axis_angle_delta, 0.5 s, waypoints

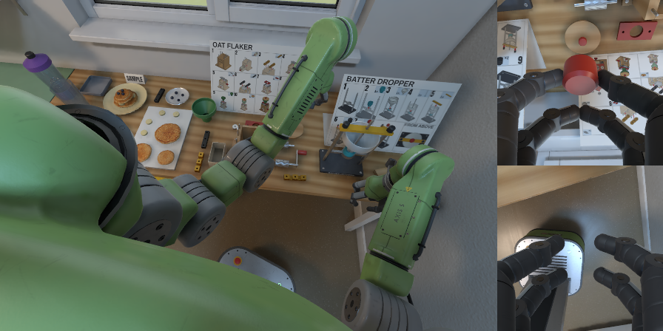R 452 -193 914, 4 3 -100, 10 -99 -3, 27, tips 18 -22 147, 18 21 147, -18 21 146, -18 -21 147. L 626 100 1071, 36 10 -93, -24 97 1, 26, tips 18 21 146, 18 -21 146, -18 -6 141, -18 6 141. Base. Head 27 62. Camera 91 29 1566, 42 21 -88, 46 -89 0

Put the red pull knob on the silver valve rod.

right position: 0.0 0.0 0.0; gripper: 2.7; index: 0.0 0.0 0.0; middle: 0.0 0.0 0.0; ring: 0.0 0.0 0.0
left position: 5.2 -16.6 1.1; rotation: -0.01 0.00 -1.00 23.2; gripper: 1.1; thumb: 0.0 -1.6 -0.6; index: 0.0 2.3 -0.9; middle: 0.0 0.6 -0.3; ring: 0.0 -0.6 -0.3
